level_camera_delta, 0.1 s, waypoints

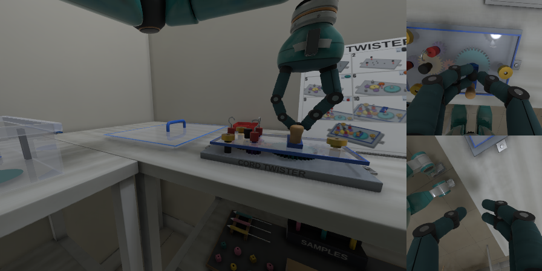R 265 -44 81, 0 100 1, 80 0 60, 23, tips 0 -21 146, 12 20 147, -12 19 146. L 174 29 265, -1 100 -1, 89 0 -46, 5, tips 0 12 145, 12 -10 146, -12 -10 147. Base. Head 28 12. Camera 105, 0 21 98, 100 0 0

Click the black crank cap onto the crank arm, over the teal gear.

R500500500500502500501t500500500i500501500m500500500 L498502499500500503495t500492497i500505498m500507497 B500499500 E498500
